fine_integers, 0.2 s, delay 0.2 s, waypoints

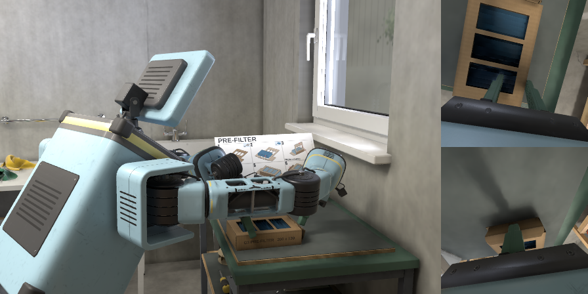R 601 -256 826, -32 21 -93, -51 -86 -2, 0. L 422 -196 827, 29 -16 -94, -52 -86 -2, 46. Base. Camera -443 -1020 1294, 66 73 -17, 74 -68 -1
60100,-25572,82562,-28679,7850,5542,0,42241,-19626,82737,29123,-8185,5081,4566,0,0,0

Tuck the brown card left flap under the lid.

60733,-25111,82480,-28706,7863,5578,4432,42421,-19389,81157,29104,-8009,4619,4210,6,17,-1
